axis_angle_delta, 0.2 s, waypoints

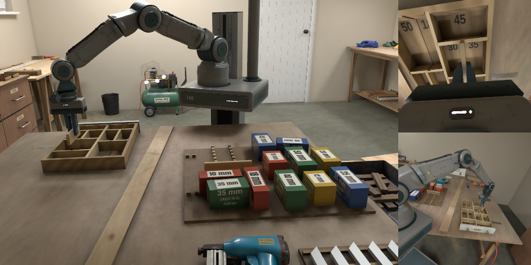R 640 -313 98, 0 0 -100, 43 -90 -1, 8. Base. Camera 1478 576 485, -86 -39 -34, -41 91 -3

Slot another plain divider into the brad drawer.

position: 0.2 -0.8 -1.3; rotation: -0.40 -0.32 0.86 0.7; gripper: 0.0
base: 0.0 0.0 0.0
